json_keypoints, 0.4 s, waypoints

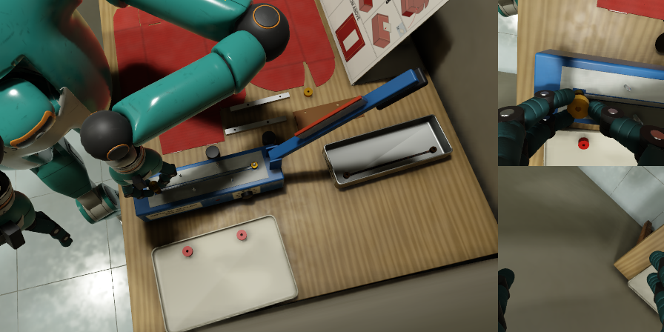R 391 -91 285, 20 -43 -88, -27 84 -48, 126, tips 0 -75 146, 12 74 147, -12 74 147. L 327 123 110, 1 0 -100, 28 96 0, 11, tips 0 15 144, 12 -14 146, -12 -13 146. Base. Camera 643 172 829, -30 17 -94, 58 81 -5
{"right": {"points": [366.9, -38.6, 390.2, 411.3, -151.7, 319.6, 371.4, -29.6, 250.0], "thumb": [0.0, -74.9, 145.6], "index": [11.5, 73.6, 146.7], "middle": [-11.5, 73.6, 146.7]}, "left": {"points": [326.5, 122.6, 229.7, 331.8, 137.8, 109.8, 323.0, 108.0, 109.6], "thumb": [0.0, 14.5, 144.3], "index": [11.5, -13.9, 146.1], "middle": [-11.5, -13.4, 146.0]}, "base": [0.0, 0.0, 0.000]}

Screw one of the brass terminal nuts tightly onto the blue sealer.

{"left": {"points": [326.8, 122.7, 219.2, 330.5, 132.6, 99.3, 324.9, 113.4, 99.2], "thumb": [0.0, 3.3, 139.6], "index": [11.5, -4.5, 141.9], "middle": [-11.5, -4.6, 142.7]}, "base": [-0.1, 0.0, 0.000]}
